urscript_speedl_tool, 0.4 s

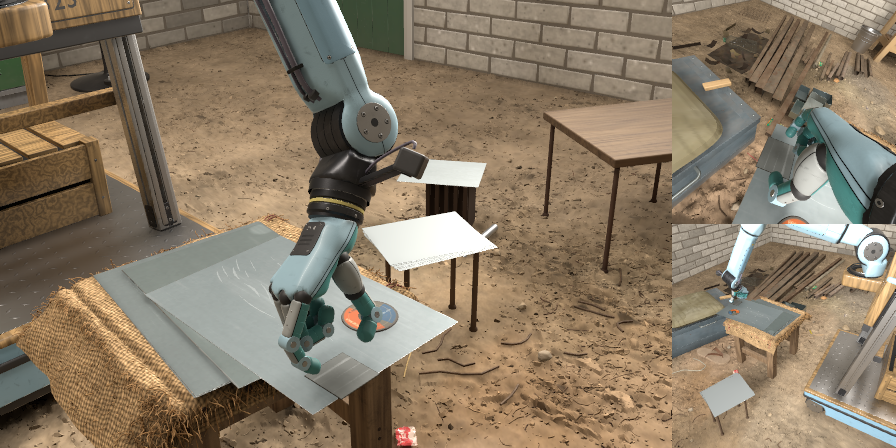R -17 449 619, 24 94 -24, -73 2 -68, 36, tips 16 11 112, 16 82 113, 6 43 74, -10 41 66, -21 39 60. Camera 796, -2 44 90, 100 5 0

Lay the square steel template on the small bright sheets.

speedl(in_tool([0.002, 0.005, 0.016, -0.01, 0.01, -0.03]), a=5)
rq_move(158)
set_thumb([0.000, 0.000, 0.000])
set_index([0.000, 0.000, 0.000])
set_middle([0.000, 0.000, 0.000])
set_ring([0.000, 0.000, 0.000])
set_little([0.000, 0.000, 0.000])
